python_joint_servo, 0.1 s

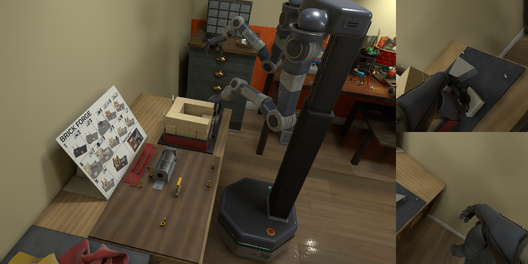R joints 70 28 -43 105 33 -87 -14, 460 -384 263, 0 0 -100, 100 0 0, 64, tips 15 7 125, 24 86 125, 6 86 125, -10 40 66, -21 39 59. L joints -42 3 -7 86 -23 -58 41, 381 -57 64, 0 0 -100, -97 26 0, 19, tips 15 -30 124, 24 -65 125, 6 -64 125, -10 -43 56, -22 -42 51. Torso joints 741. Base. Camera 277 1178 832, 12 -80 -59, -98 -20 8
right.servo_j([1.214, 0.490, -0.755, 1.826, 0.568, -1.527, -0.243])
right.gripper.move(0.064)
right.move_thumb(0.015, 0.007, 0.125)
right.move_index(0.024, 0.086, 0.125)
right.move_middle(0.006, 0.086, 0.125)
right.move_ring(-0.010, 0.040, 0.066)
right.move_little(-0.021, 0.039, 0.059)
left.servo_j([-0.736, 0.046, -0.126, 1.495, -0.406, -1.021, 0.724])
left.gripper.move(0.019)
left.move_thumb(0.015, -0.030, 0.124)
left.move_index(0.024, -0.065, 0.125)
left.move_middle(0.006, -0.064, 0.125)
left.move_ring(-0.010, -0.043, 0.056)
left.move_little(-0.022, -0.042, 0.051)
torso.move(0.741)
base.move(0.000, 0.000, 0.000)

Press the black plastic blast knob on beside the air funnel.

right.move_thumb(0.015, 0.007, 0.124)
right.move_ring(-0.010, 0.040, 0.065)
left.servo_j([-0.735, 0.045, -0.127, 1.480, -0.411, -1.006, 0.731])
left.gripper.move(0.004)
left.move_thumb(0.016, -0.044, 0.120)
left.move_index(0.023, -0.058, 0.123)
left.move_middle(0.006, -0.057, 0.122)
left.move_little(-0.021, -0.041, 0.051)
